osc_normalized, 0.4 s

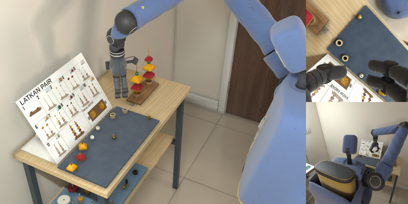R 762 -15 941, 0 0 -100, -64 77 0, 35, tips 0 -29 159, 15 28 160, -15 28 160. Base. Camera -3 1176 1945, 36 -71 -60, -89 -46 1

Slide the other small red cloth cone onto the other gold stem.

[0.057, 0.550, -0.251, 0.001, 0.002, 0.325, 0.54, 0.000, 0.000, 0.000, 0.000, 0.000, 0.000, 0.000, 0.000, 0.000, 0.000, 0.000, 0.000]
